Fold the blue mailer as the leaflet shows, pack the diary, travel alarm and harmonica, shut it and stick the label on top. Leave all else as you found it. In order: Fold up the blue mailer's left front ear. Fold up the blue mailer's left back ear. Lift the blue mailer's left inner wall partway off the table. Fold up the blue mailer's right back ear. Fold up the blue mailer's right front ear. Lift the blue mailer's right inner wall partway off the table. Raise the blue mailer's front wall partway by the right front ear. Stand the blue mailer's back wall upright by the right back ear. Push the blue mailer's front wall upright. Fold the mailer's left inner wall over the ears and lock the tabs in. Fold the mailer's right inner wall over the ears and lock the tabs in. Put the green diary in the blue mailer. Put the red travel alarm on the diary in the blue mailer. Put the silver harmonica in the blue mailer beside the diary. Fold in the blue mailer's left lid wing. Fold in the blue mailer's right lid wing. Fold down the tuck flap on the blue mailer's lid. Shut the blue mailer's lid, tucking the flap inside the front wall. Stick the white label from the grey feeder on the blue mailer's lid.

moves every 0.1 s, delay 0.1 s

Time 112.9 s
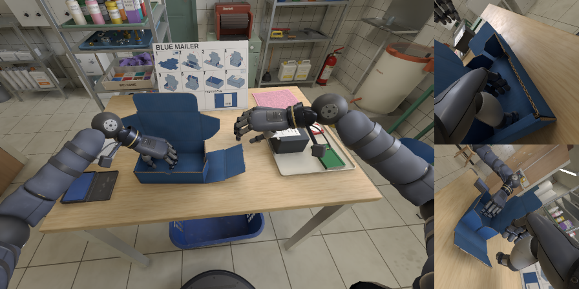C548 R522597344462588528408461500030t515524624i521569625m505569625r487570622l473571609e616587281 L449628342501600510400501501045t515483624i521423625m504423625r487422622l472420609e387596275

R519537502499500506500 Lt499502500
R510522502
Li500492501
hold
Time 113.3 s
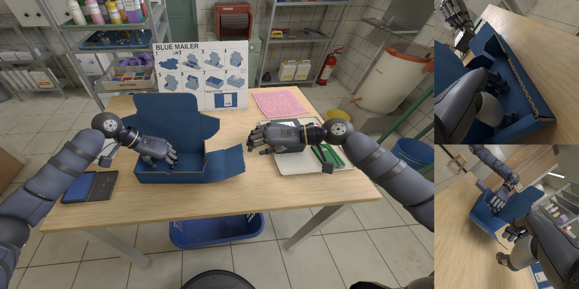C548 R530609344454585526412452501030t515524624i521569625m505569625r487570622l473571609e619591271 L449628342501600510400501501046t515484624i521424625m504423625r487422622l472420609e387597275

R499501502
R499505502t500492500i500508500m499508500r500508500l500508500
R499514502500500501500t500491500i500509500m499509500r500509500 Li500492500
R499522502l500507500 Li500491500
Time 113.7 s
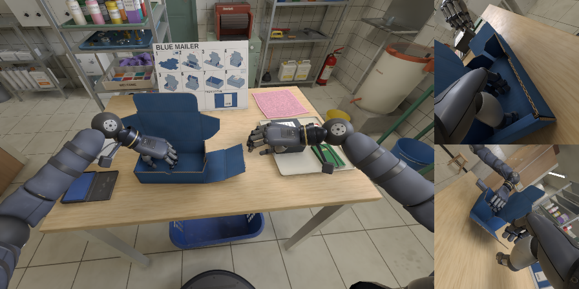C548 R530610344455585526412453501033t515523624i521571625m504571625r487571622l473573609e619591271 L449628342501600510400501501045t515484624i521423625m504423625r487422622l472420609e387597275

R498527502500500502500m500503500l500503500
R498526502 Lt500503500
R497521501499500501500
R492509501
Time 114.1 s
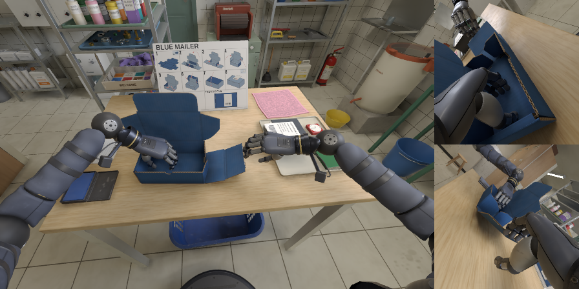C548 R530620344453584527413451501047t515515624i521577625m504578625r487579622l473580609e616597269 L449628342501600510400501501046t515483624i521423625m504423625r487422622l472420609e387597275

R483495502
R475484502500499500500
R472480502m500503501e494497517 Li500491502
R471481502i500502500e494496518
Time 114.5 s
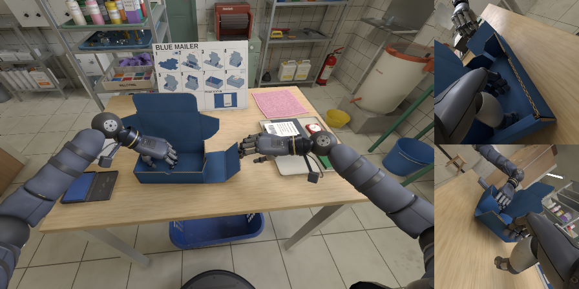C548 R524618344452583526414450501047t515515624i521577625m504576625r487579622l473580609e614598272 L449629342501600510400501501046t515484624i521423625m504423625r487422622l472420609e387597275

R471483501 Lt499502501
R470483501i500501500m501502501 Lt500499500
R469485502500500499500i500499500
R469487502500500497500i500499500 Lt500498500i499491500
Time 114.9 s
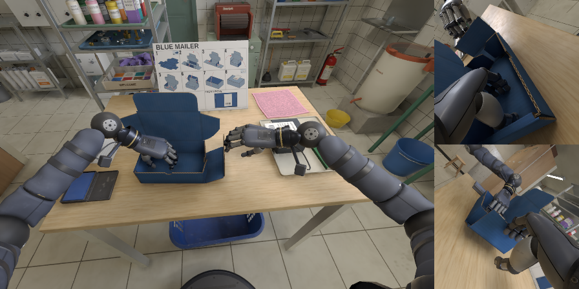C548 R512610344452584526414450500049t515515624i521579625m504579625r487579622l473580609e610597280 L449628342502600510400501501048t515486625i521423626m504423625r487422622l472420609e387597275

R472490502500500496500
R475492502500500496500
R479495502500500496500 Lt500499500
R481497502502501494500m500500499
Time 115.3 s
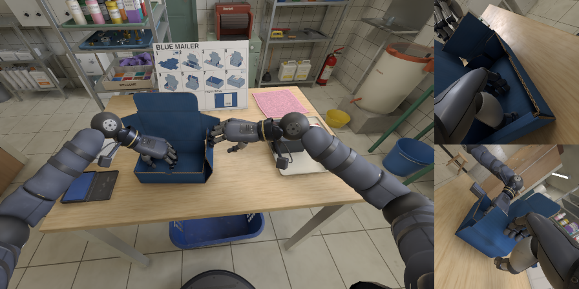C548 R500605344456586526411454500049t515515624i521578625m505579626r487579622l473580609e603596289 L449628342501600510400501501047t515484624i521422625m504423625r487422622l472420609e387596275

R482498504506503493500i500501500m499499499
R481500506510505492500i500502500
R481504506512505491500
R482508506513504491500 Li500492501
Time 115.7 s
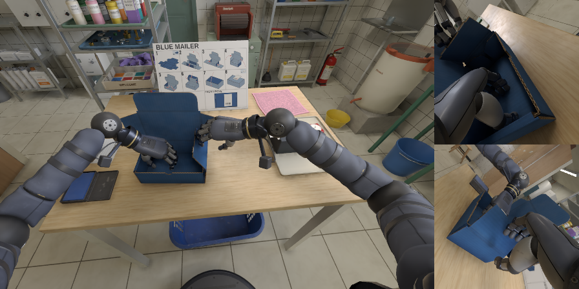C548 R492604346466587535407463501048t515515624i521577625m504579625r487579622l473580609e597595295 L449628342501600510400501501047t515484624i521422625m504423625r487422622l472420609e387596275

R484512506512504492500
R487514506511503493500i501502501
R489517505509502493500 Lt501498500
R491520505508502494500i501503501
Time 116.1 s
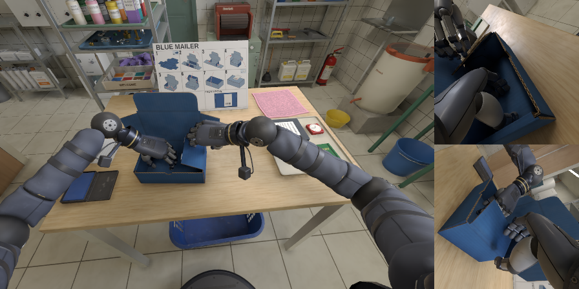C548 R486607348478583552403475500048t515515624i521577625m504579625r487579622l473580609e590598298 L449628342501600510400501501047t515484624i521422626m504423625r487422622l472420609e387597275

R493521505507502494500 Li500492500
R495521504505501494500
R496520503503500493500
R498518502501500493500i500499499 Li500493501
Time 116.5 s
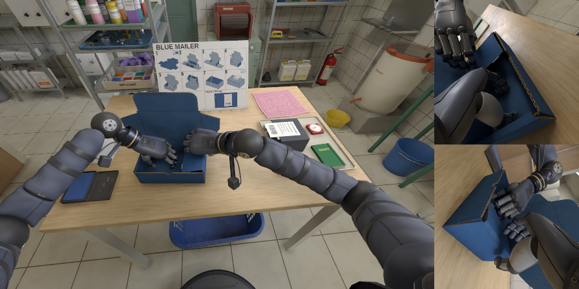C548 R483615349487578561401483501050t515515624i521580626m504579625r487579622l473580609e586602298 L449628342501600510400501501046t515484624i521422625m504423625r487422622l472420609e387596275

R499510502
Ri500498499 Li500494501
Ri500498500
hold
